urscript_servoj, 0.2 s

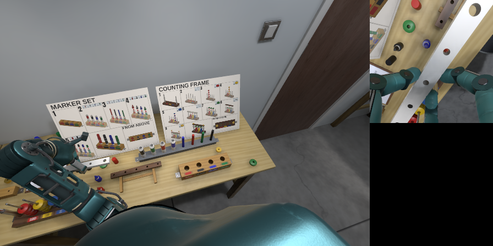R joints -26 32 112 -30 -111 -152, 503 149 967, 2 1 -100, -94 35 -1, 29, tips 0 -26 152, 19 11 151, -18 11 151. Torso joints 638. Base. Head -35 52. Camera 92 -43 1526, 50 -35 -79, -57 -82 0
servoj([-0.4511, 0.5652, 1.9623, -0.5198, -1.9342, -2.6596])
rq_move(205)
set_thumb([0.000, -0.026, 0.152])
set_index([0.019, 0.011, 0.151])
set_middle([-0.018, 0.011, 0.151])
set_torso([0.638])
set_base([0.000, 0.000, 0.0000])
set_head([-0.6097, 0.9072])

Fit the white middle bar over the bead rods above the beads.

servoj([-0.5429, 0.6634, 1.8414, -0.5672, -1.9409, -2.6034])
rq_move(231)
set_thumb([0.000, -0.019, 0.150])
set_index([0.015, 0.008, 0.149])
set_middle([-0.015, 0.008, 0.150])
set_base([0.000, 0.000, -0.0004])
set_head([-0.6081, 0.9069])
